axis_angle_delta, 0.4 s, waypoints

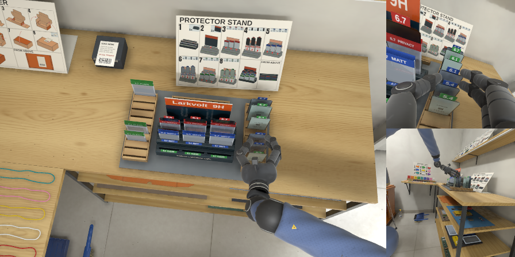R 920 -267 1019, 91 -12 -40, -2 -97 25, 39, tips 0 -31 177, 15 30 178, -15 30 178. Base. Camera 518 -47 2200, 36 0 -93, 1 -100 0

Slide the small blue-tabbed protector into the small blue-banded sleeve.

position: 0.0 0.0 -0.2; rotation: 0.21 -0.54 0.81 0.1; gripper: 3.0; thumb: 0.0 0.5 0.0; index: 0.0 -0.5 0.0; middle: 0.0 -0.5 0.0
base: 0.0 0.0 0.0
